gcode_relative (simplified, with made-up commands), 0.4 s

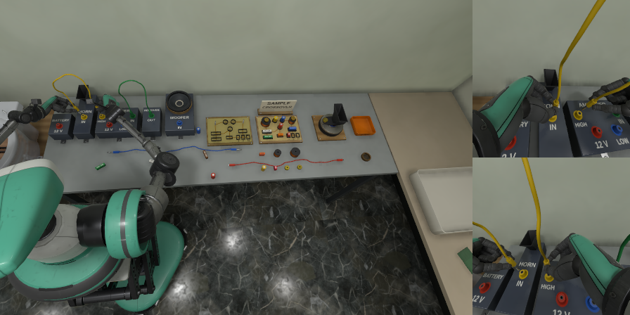R 657 67 943, 15 69 -71, 99 -17 4, 1, tips 15 36 124, 16 57 126, 7 45 63, -10 43 56, -22 42 51. L 655 182 938, 13 -70 -70, -98 -19 0, 0, tips 15 -38 124, 16 -58 125, 7 -44 63, -10 -43 56, -22 -42 51. Base. Camera -130 -420 2003, 41 -13 -90, -10 -99 10

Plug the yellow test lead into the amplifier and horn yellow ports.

T1 G91 G1 X-1.9 Y0.5 Z-3.6 A0.0 B0.0 C0.0 S0.0
T2 G91 G1 X0.3 Y0.1 Z-3.6
